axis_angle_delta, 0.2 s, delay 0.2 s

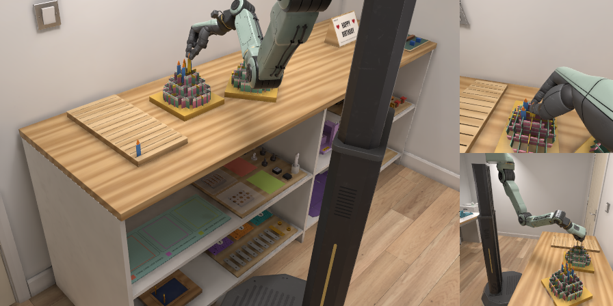R 580 -435 211, 29 42 -86, 85 -52 4, 0, tips 20 48 149, 22 64 151, 8 53 80, -13 50 72. Base. Camera -168 1098 914, 29 -78 -56, -93 -37 4

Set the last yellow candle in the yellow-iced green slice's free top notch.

position: 0.0 0.0 -1.9; rotation: -0.03 -0.03 1.00 0.4; gripper: 0.0; thumb: 0.1 0.6 -0.2; index: 0.1 -0.6 -0.2; middle: 0.0 -0.1 0.1; ring: 0.0 0.0 0.0
base: 0.0 0.0 0.0
